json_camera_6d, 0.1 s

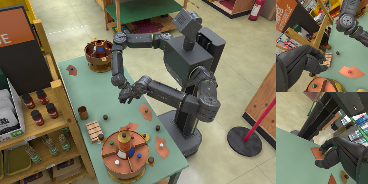R -26 36 1422, 0 70 72, 100 -4 3, 30, tips 13 18 104, 20 61 105, 5 60 105, -9 34 55, -18 34 49. L -61 52 1116, -1 68 74, 94 26 -22, 10, tips 12 -28 104, 20 -51 105, 6 -51 105, -9 -34 56, -19 -34 49. Base. Camera 1170, 1 -68 -74
{"right": {"position": [-0.026, 0.036, 1.422], "rotation": [-0.047, -0.714, 0.698, 0.999, -0.035, 0.031], "gripper": 0.030, "thumb": [0.013, 0.018, 0.104], "index": [0.020, 0.061, 0.105], "middle": [0.005, 0.060, 0.105], "ring": [-0.009, 0.034, 0.055], "little": [-0.018, 0.034, 0.049]}, "left": {"position": [-0.061, 0.052, 1.116], "rotation": [0.345, -0.688, 0.638, 0.938, 0.263, -0.225], "gripper": 0.010, "thumb": [0.012, -0.028, 0.104], "index": [0.020, -0.051, 0.105], "middle": [0.006, -0.051, 0.105], "ring": [-0.009, -0.034, 0.056], "little": [-0.019, -0.034, 0.049]}, "base": [0.000, 0.000, 0.000]}

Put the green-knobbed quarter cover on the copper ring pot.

{"right": {"position": [0.030, 0.078, 1.414], "rotation": [-0.245, -0.707, 0.663, 0.970, -0.178, 0.168], "gripper": 0.030, "thumb": [0.013, 0.018, 0.104], "index": [0.020, 0.061, 0.105], "middle": [0.005, 0.060, 0.105], "ring": [-0.009, 0.034, 0.055], "little": [-0.018, 0.034, 0.048]}, "left": {"position": [-0.061, 0.052, 1.116], "rotation": [0.345, -0.688, 0.638, 0.938, 0.263, -0.224], "gripper": 0.010, "thumb": [0.012, -0.027, 0.104], "index": [0.020, -0.051, 0.105], "middle": [0.005, -0.051, 0.105], "ring": [-0.009, -0.034, 0.055], "little": [-0.018, -0.034, 0.049]}, "base": [0.000, 0.000, 0.000]}
